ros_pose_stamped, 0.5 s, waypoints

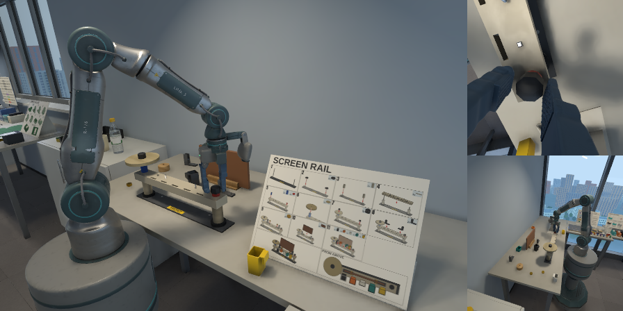R 419 -117 143, -1 0 -100, 95 -33 -1, 40. Base. Camera -81 -910 588, 55 77 -34, 80 -60 -7
pose: {position: {x: 0.4194, y: -0.1169, z: 0.1426}, orientation: {x: -0.814, y: -0.581, z: 0.003, w: 0.002}}
gripper: {position: 0.0403}
base: {forward: 0.0000, left: 0.0000, turn_left: 0.000}

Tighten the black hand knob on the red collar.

pose: {position: {x: 0.4138, y: -0.0957, z: 0.1420}, orientation: {x: -0.336, y: -0.942, z: 0.001, w: 0.002}}
base: {forward: 0.0000, left: -0.0002, turn_left: 0.000}
